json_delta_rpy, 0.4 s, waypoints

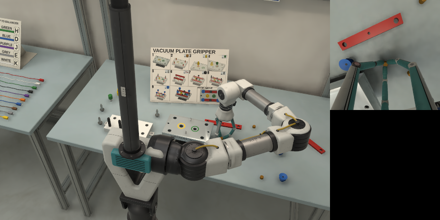R 481 -263 15, 0 0 -100, -79 -62 0, 11, tips 0 -10 199, 11 6 199, -11 6 199. Base. Camera -656 -327 1246, 70 22 -68, 28 -96 -2

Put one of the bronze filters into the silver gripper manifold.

{"arm": {"position": {"x": -0.3, "y": 0.3, "z": 6.7}, "rotation": {"roll": 0.3, "pitch": 0.0, "yaw": 0.0}, "grip": 0.00, "thumb": {"thumb_x": 0.0, "thumb_y": 12.3, "thumb_z": -4.6}, "index": {"index_x": -17.6, "index_y": -9.8, "index_z": -7.7}, "middle": {"middle_x": 16.7, "middle_y": -9.7, "middle_z": -7.8}}}
